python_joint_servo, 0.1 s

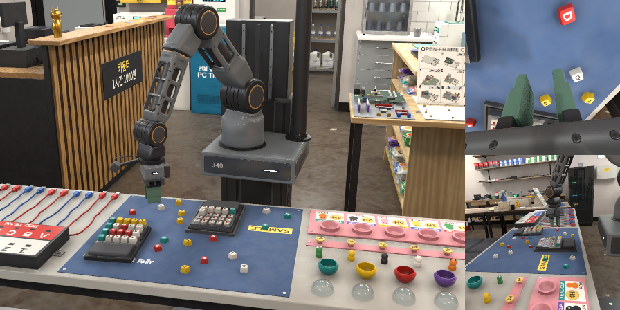R joints 25 34 119 0 27 31, 415 -166 63, 0 0 -100, -84 -55 0, 26. Torso joints 462. Base. Camera 1699 434 651, -91 -26 -31, -28 96 0
arm.servo_j([0.440, 0.594, 2.072, 0.008, 0.473, 0.544])
arm.gripper.move(0.026)
torso.move(0.462)
base.move(0.000, 0.000, 0.000)

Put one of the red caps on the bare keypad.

arm.servo_j([0.540, 0.656, 1.977, -0.010, 0.505, 0.284])
